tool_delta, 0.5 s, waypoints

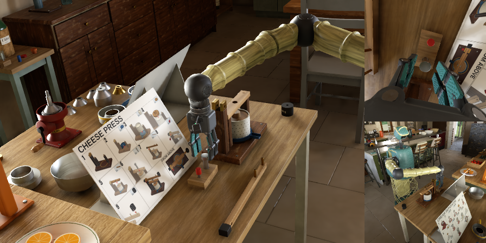R -14 825 1288, 0 100 0, -87 0 50, 49. Camera 1681, -5 48 88, 99 11 0

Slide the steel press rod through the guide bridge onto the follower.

R500499514500501500467
